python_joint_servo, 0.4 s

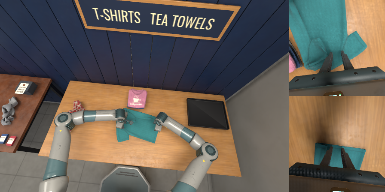R joints 77 44 -88 103 -101 85 -19, 596 -243 831, 0 0 -100, -98 21 0, 35. L joints 83 22 -95 99 -98 83 -24, 583 47 838, 0 0 -100, -98 20 0, 35. Torso joints 684. Base. Camera 286 -121 1970, 47 2 -88, 11 -99 4
right.servo_j([1.349, 0.768, -1.543, 1.798, -1.759, 1.485, -0.325])
right.gripper.move(0.035)
left.servo_j([1.445, 0.376, -1.665, 1.720, -1.709, 1.451, -0.418])
left.gripper.move(0.035)
torso.move(0.684)
base.move(0.000, 0.000, 0.000)

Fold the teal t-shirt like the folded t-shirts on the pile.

right.servo_j([1.349, 0.776, -1.542, 1.825, -1.760, 1.488, -0.307])
left.servo_j([1.450, 0.354, -1.659, 1.670, -1.697, 1.455, -0.447])
left.gripper.move(0.031)
